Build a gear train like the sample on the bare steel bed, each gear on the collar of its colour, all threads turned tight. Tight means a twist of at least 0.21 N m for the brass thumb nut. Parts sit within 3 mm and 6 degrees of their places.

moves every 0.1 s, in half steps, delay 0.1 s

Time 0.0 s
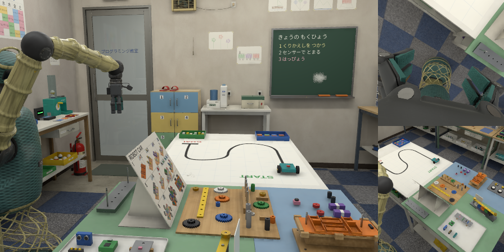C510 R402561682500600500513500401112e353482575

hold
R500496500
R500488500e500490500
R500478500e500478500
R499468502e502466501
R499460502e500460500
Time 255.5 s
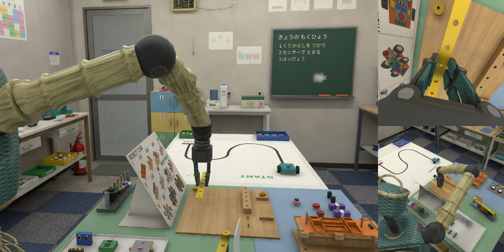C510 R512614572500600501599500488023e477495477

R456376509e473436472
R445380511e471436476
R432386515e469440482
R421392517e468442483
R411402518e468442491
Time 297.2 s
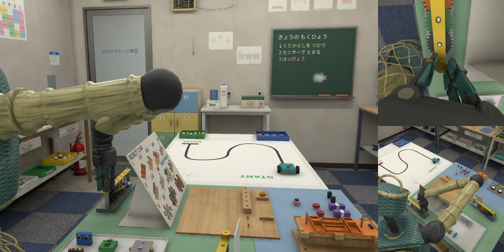C510 R417617556500600500579500439024e482518464

R500500500500604500500
R499500502500602500500e501514498
R499500502500602500500
R499500502500604500500e502514494
R499500502500604500500
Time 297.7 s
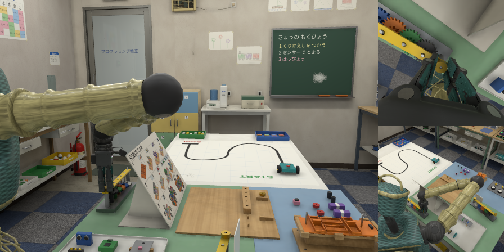C510 R417617556500600500495500400024e483521463

R499500502500604500513e502516494
R499500502500576500500
R499500502500534500500
hold
hold
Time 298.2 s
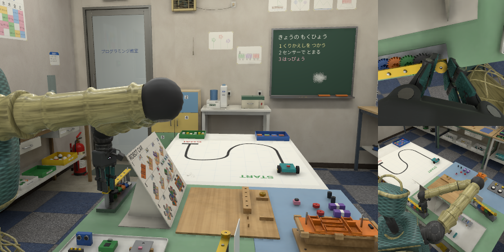C510 R417617556500600500443500418025e483523462

hold
hold
hold
R498498499500458500500
R500498500500416500500e500492500
R500500500500400500500
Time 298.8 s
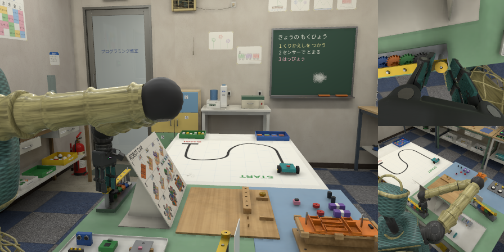C510 R417616556500600500463500407037e483522462

R498502499500400500500e499490504
R499500502500398500500
R499498502500398500500e499490504
R500498500500400500500
R501500498500400500500e499492502
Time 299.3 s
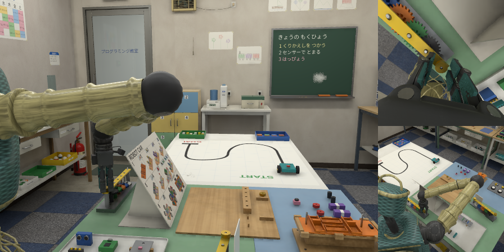C510 R417616557500600500546500411037e482519464

R500500500500398500500
R499500502500398500500e499490504
R499498502500400500500
R500500500500400500500e498490506
R498500499500398500500
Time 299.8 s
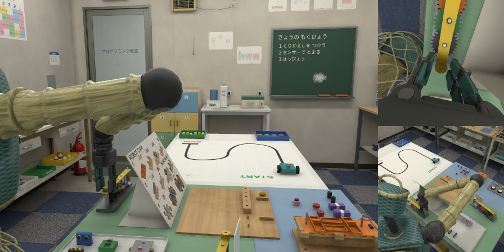C510 R417616556500600500600500495037e482516465

R498500499500398500500e499492502
R499498502500400500500
R499498502500400500500e499490504
R500498500500398500500
R500500500500398500500e499490502
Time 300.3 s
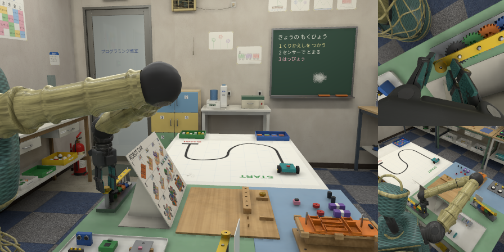C510 R417616556500600500569500572037e482513466

R500500500500400500500
R500500500500400500500e500492500
R499498502502398501500
R497500501502398501500e498490503
R500500500500400500500e498490506
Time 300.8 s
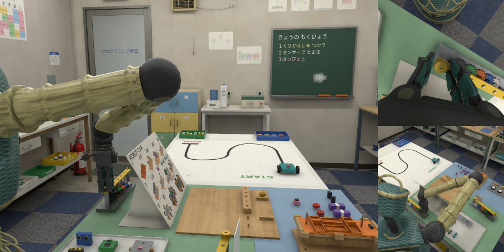C510 R417617556500600500481500598037e481510467

R500500500500400500500e497490508
R500500500500402500500e498490503
R500498500500432500500
hold
R499500502500496500500
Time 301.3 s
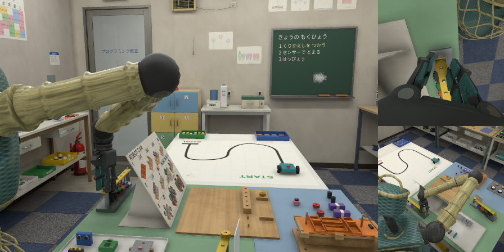C510 R417616556500600500413500549037e480507468

R499500502500500500463
R500500500
hold
hold
hold
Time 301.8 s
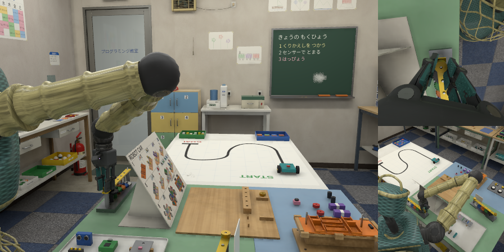C510 R417616556500600500413500549024e480507468

hold
R498500499500544500500e501508498
R498500499500588500500
R498500499500604500500e502512494
R498500499500604500500e501516496
R498500499500604500500e502516494
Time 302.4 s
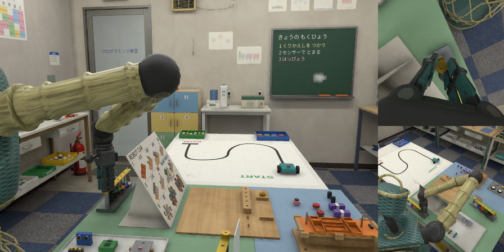C510 R417616556500600500457500590024e481510467

R497500501498604499500
R499500502498606499500e505514496
R499500502500606500500
R499500502500604500500e503514495
R499500502499604502500
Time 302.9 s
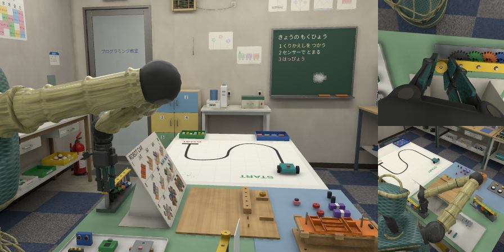C510 R417617556501600500551500586024e482513466

R499500502500606500500e503514492
R499500502500602500500
R499500502500590500500e503512495
R499500502500580500500
R499500502500574500500e501510498
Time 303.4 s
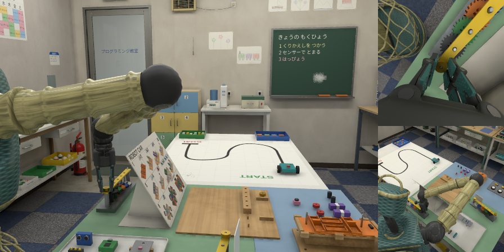C510 R417617556500600500599500512024e482516465

R499500502500572500500
R499500502500572500500e502512494
R499500502500572500500
R499500502500572500500e501508498
R499500502500572500500
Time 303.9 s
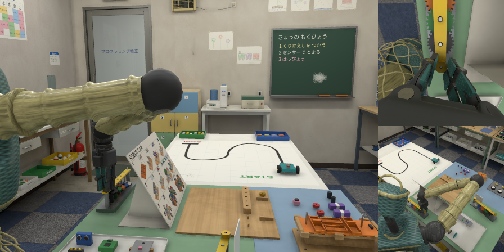C510 R417617556500600500585500447024e482518464

R499500502500574500500e501510498
R499500502500570500500
R499500502500554500500
R500500500500494500500e499498502
hold
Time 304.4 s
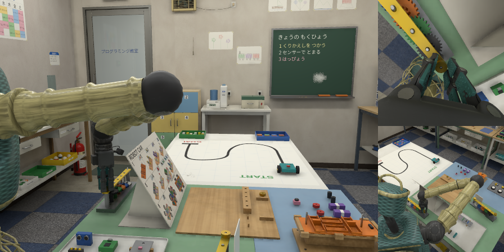C510 R417617556500600500546500411024e482519464

R499500502500490500500
hold
hold
R499500502500502500500
R500500500500506500500
hold
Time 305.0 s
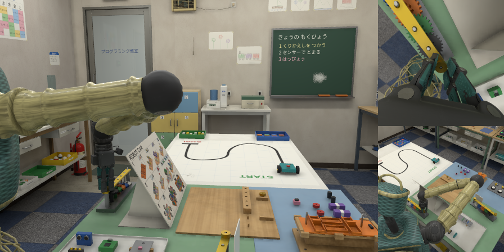C510 R417617556500600500554500416024e482519464

hold
hold
R499500502500502500514
hold
hold
hold
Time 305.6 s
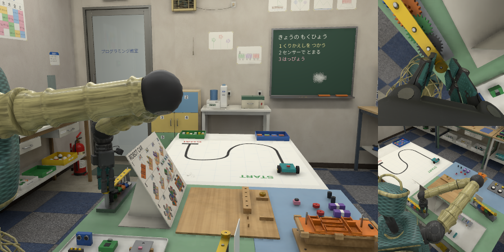C510 R417617556500600500553500415038e482519464

hold
hold
R498470499
R500438500e492470483
R500404500e488456471
R498386499e484444470
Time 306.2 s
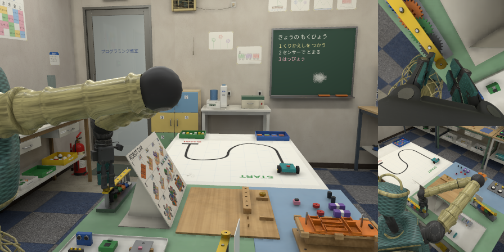C510 R417610556500600500552500415038e482515462

R502374501e482438469
R509372504e479442470
R524376507499498502500e478450464
R543382507499494502503e478462464
R569398512498492499500e484474463
